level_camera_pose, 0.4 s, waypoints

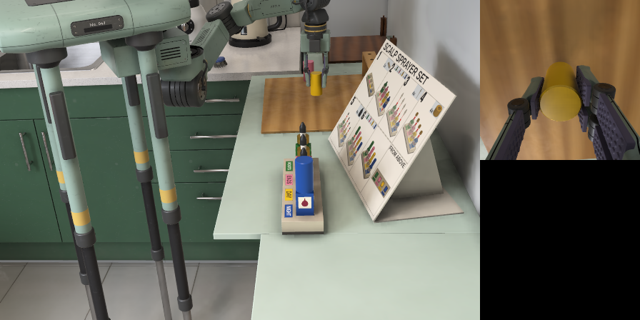R 190 603 1741, 0 100 0, 99 0 -17, 34. Base. Camera 1585, -3 44 90, 100 7 0
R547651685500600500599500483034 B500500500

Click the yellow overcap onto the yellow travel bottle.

R542636648500600500599500483000
